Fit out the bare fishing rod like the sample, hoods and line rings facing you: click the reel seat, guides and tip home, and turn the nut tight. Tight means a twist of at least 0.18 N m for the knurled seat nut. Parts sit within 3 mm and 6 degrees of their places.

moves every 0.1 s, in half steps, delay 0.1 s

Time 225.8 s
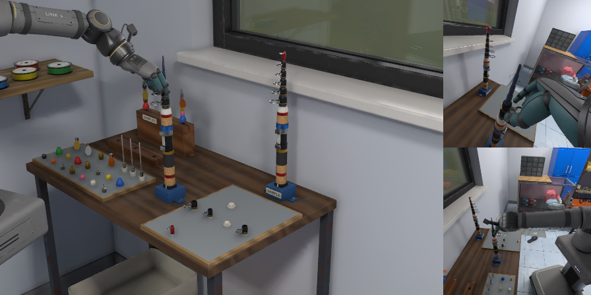C522 R467610616534588533570500428014t513520604i513559605m505536562e375557564

hold
hold
hold
R500484504494500504500t500502500i500498500
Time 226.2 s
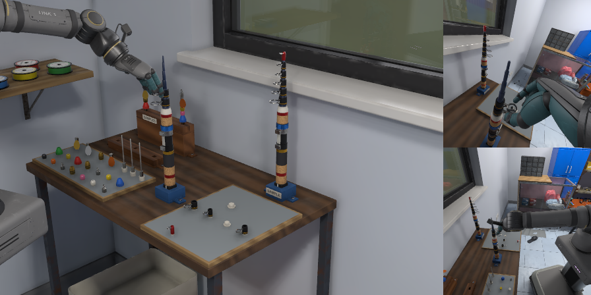C522 R465609614534588533570500428014t513520604i513559605m505536562e373555563

R501470512484498506500
R502466523467494508500t500505499i500495499m500500498
R500476531455492511500t499500500i500499500m500500501
R500488531455492511500t500503499i500496499m500500499
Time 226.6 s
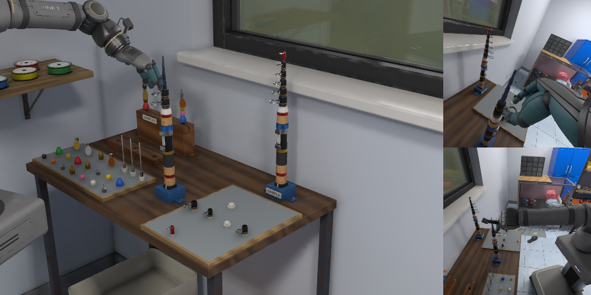C522 R465605615531592525571495429011t513523604i513556605m505537562e376556564

R500498527463494511500t500500501i500500501m500500501
R503506517477496507500t500501500i500499500
R504514511488498503500t500503499i500496499m500500498
R505518504t500499500i499500500m500500501
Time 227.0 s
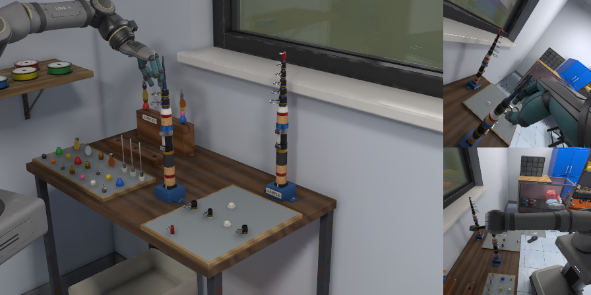C522 R464605620524597504574484435009t513524604i513555605m505536562e385564570

R503518504
R502518501t500498501i500502501
R503520499i500501500
R502524501
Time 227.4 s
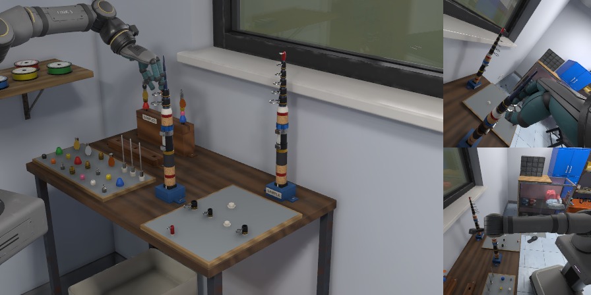C522 R465607620525597502574482435009t513524604i513554605m506536562e386566571

R504528502
R505528504i500502501
R505526504500500504500
hold
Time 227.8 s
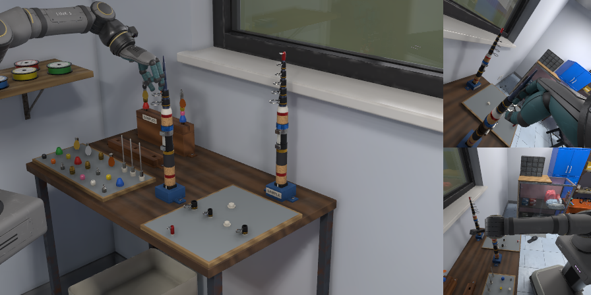C522 R465608620526596502574481435009t513524604i513554604m505536563e386566571

Ri499503502
hold
hold
Ri499502501
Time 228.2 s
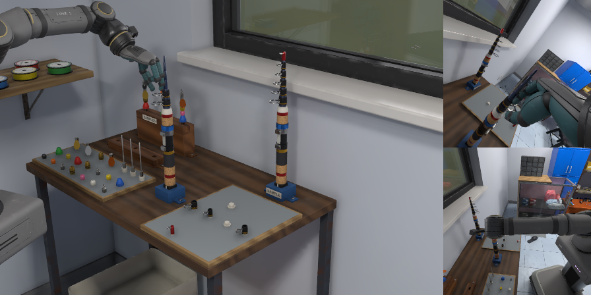C522 R465607620526596502574481435010t513524604i513555605m505536563e386567571

R504528502
hold
hold
Ri500499500
R503524504i500498500
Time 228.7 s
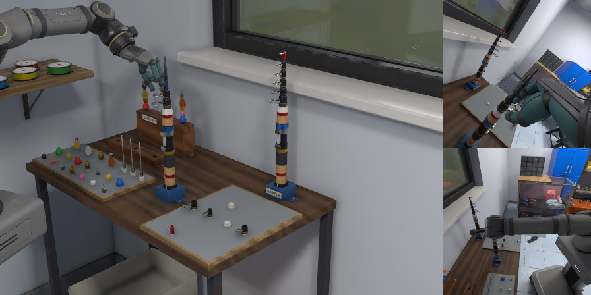C522 R465607620527596501574480435011t513524604i512558606m506536563e386567571

R503508504
R500490500i500497500
R492480489
R484476474
R475484455504502500500
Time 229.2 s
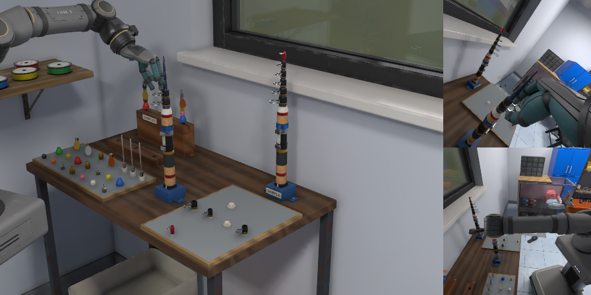C522 R465607620525597501574482435010t513524604i512556606m506536563e385565570

R474500439507504499500t500498500i500502500
R485530426511504496500
R496558420515500496500
R512582419518494495500
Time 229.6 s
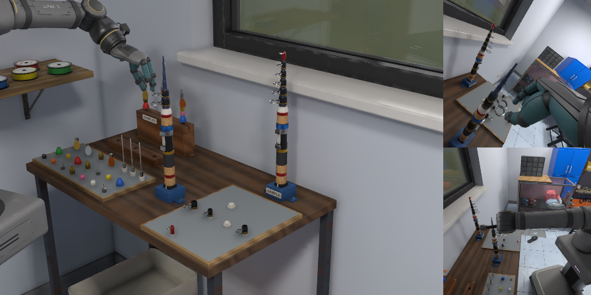C522 R460606611525597505573484434011t513522605i513556606m506536563e376557565

R526594424520490494500
R538602432523484493500
R545608444526480493500
R551610458526478493500
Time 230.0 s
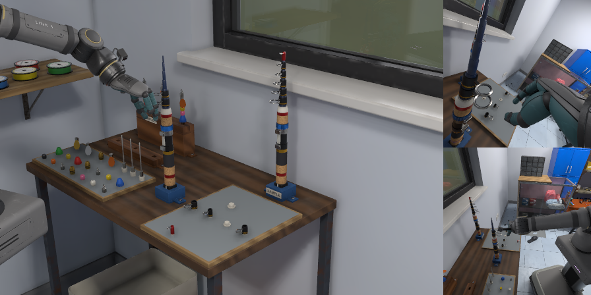C522 R464621598528594518576489436012t513522605i513557606m506536563e370553560

R555612469525478494500
R556614485524480496500
R555614497524482496500
R548610510521488497500
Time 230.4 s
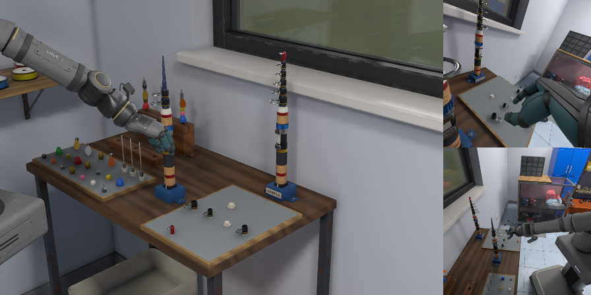C522 R472641592528589536584495445012t513522605i513557606m506536563e375558565

R541602516519494498500
R530586517513500500500
R519566511
R508540506504500500500
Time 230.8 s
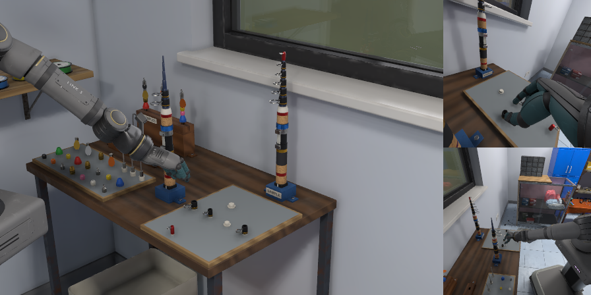C522 R480658595528584547586500449012t513522605i513557606m505536563e384570573

hold
hold
hold
R518512500
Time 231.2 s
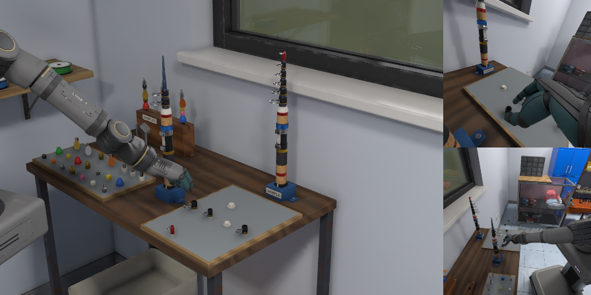C522 R481663596528583548586501449012t513522605i513557606m506536563e386574574

R533524500498500499500
R537538502
R527544500
R513542500501500498500
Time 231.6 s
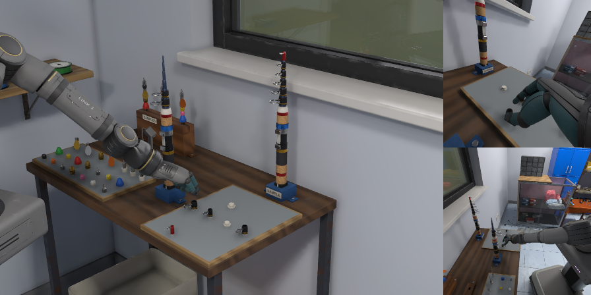C522 R484666596528583548586500449012t513522605i513557606m505536563e390578575

R505538498
R502530501
R502522501
hold
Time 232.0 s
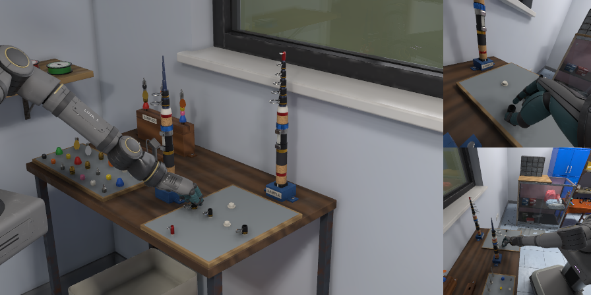C522 R487673596529583548586500449012t513522605i513557606m505536563e391585577

hold
hold
R501500498t500503500i500495500
Rt500506500i501493500
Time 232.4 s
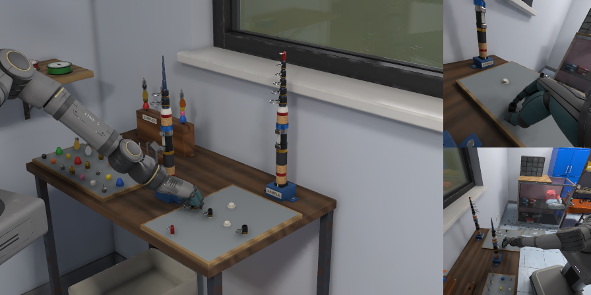C522 R487675596529583548586500449012t513522605i513556606m506536563e391586577

Ri501493500
Rt500505500i501493500
R500500500t500502500i500496499
Rt501505498i501493497m500500498
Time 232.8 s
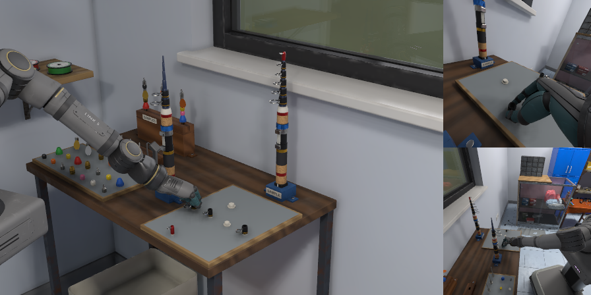C522 R487675596529583548586500449005t513526605i513551607m505536563e391586577

Rt501506498m500500497
Rt500508498i501491498
Ri501492498m500500497
hold
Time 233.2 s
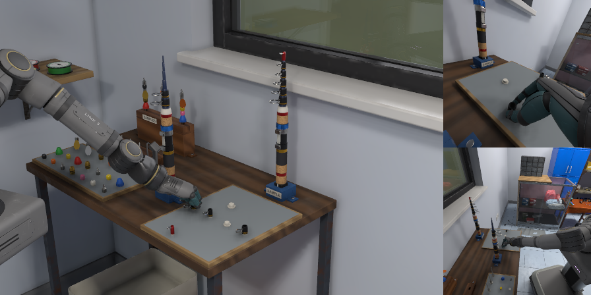C522 R487675596529583548586500449004t513526605i513550606m506536560e391586577

hold
R500488500t501507498m500500497
R501472498
R501448494
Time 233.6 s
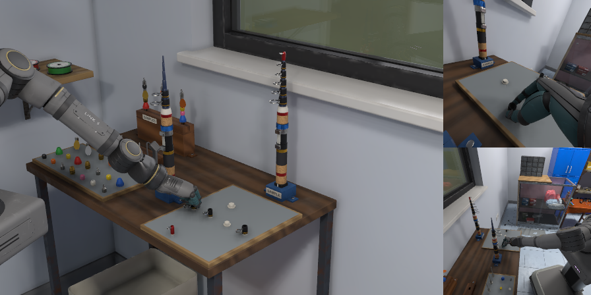C522 R487675596529583548586500449004t513526605i513550606m506537558e391586577

R500426487500502500500
R499402479500504500500
R499386475
R497374479500504500500
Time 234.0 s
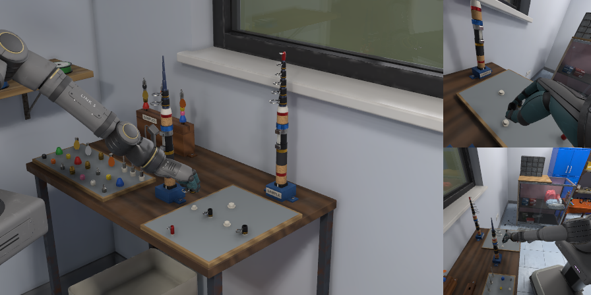C522 R487661593530583548585499448004t513526605i513549606m506537556e390576575

R494372484
R492370494499504502500
R491370500
R489370508e475426437
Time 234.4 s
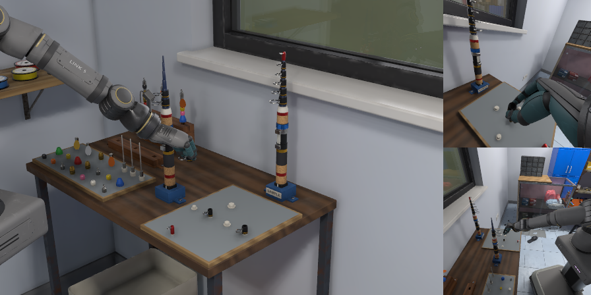C522 R485641591530583547585500447004t513526605i513549606m506537556e386558566

R488372516500500500500e477434438
R486374524
R483374532
R480376537500498500500
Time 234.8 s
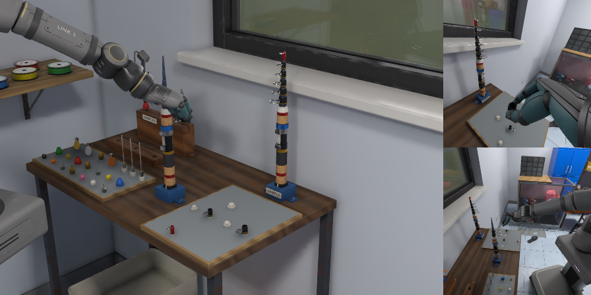C522 R483616594530583547584500446004t513526605i513549606m506537556e382546555

R476378544
R474382550500496500500
R469388556
R461396561500496500500
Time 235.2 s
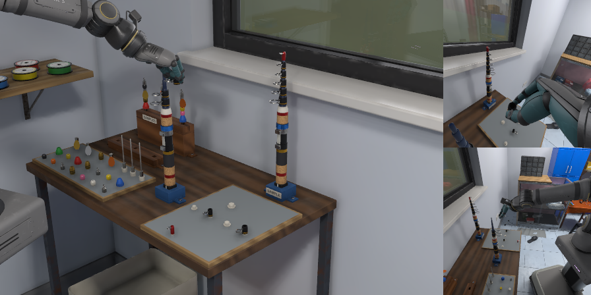C522 R479595602529583547585500448004t513526605i513549606m506537556e379540547

R456408563
R456436559500496500500
R460466552
R472498535
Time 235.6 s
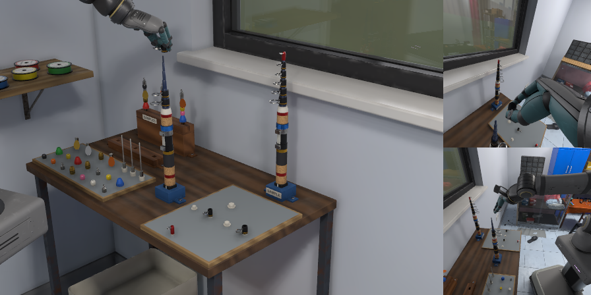C522 R471580612529583548586500449004t513526605i513549606m506537556e378540546

R483516521
R494520508
hold
hold
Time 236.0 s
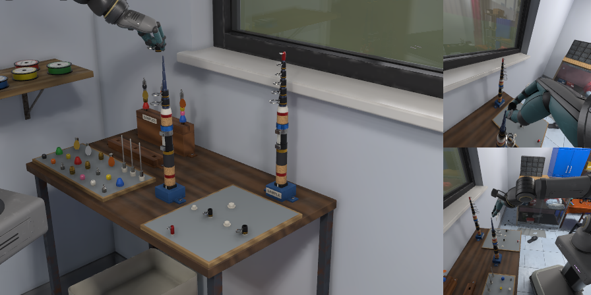C522 R468582616528583548586500449004t513526605i513549606m506537556e376541548

hold
hold
R508500506
R514502511
R515510514
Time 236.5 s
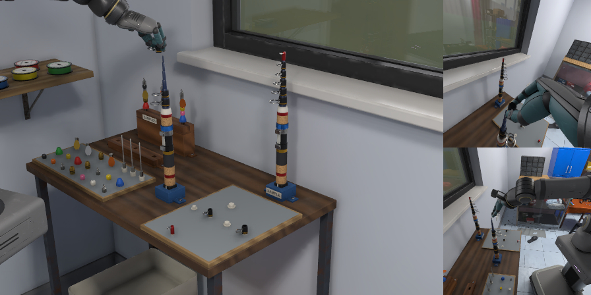C522 R468582616528583548586500449004t513526605i513549606m506537556e377541549

R513520511
R506528505
R504536502
R503546499
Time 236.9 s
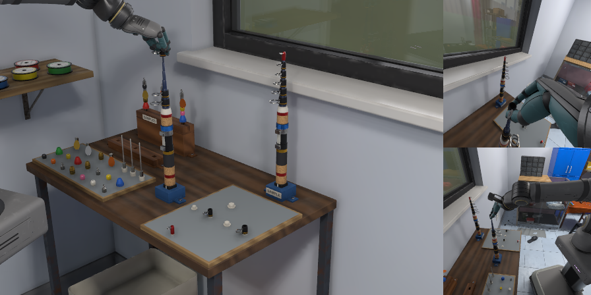C522 R470586618528583548586500449004t513526605i513549606m506537556e378543551

R503554499
R503560499
R500560500
R500556500
